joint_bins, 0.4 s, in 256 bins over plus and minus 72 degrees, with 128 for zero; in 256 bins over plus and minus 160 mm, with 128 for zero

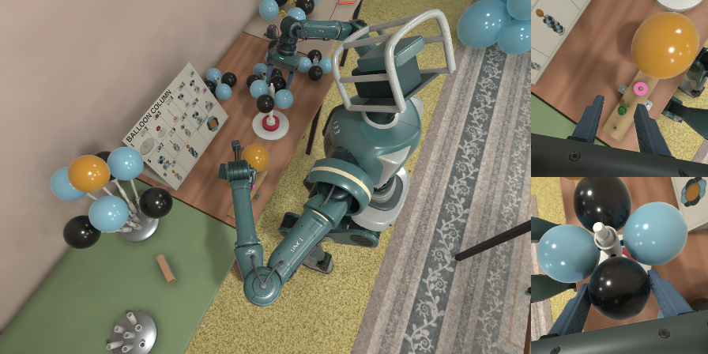R joints 66 55 -52 114 -80 90 -35, 414 -171 199, 0 44 -90, 100 1 0, 70. L joints 80 81 -73 136 -88 71 -17, 363 236 181, 27 -32 -91, -92 -35 -15, 39. Torso joints 318. Base. Camera 54 639 1144, 21 -41 -89, -89 -46 0

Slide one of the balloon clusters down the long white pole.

111 130 121 127 114 112 119 158 127 128 129 128 128 129 157 91 128 128 128 128
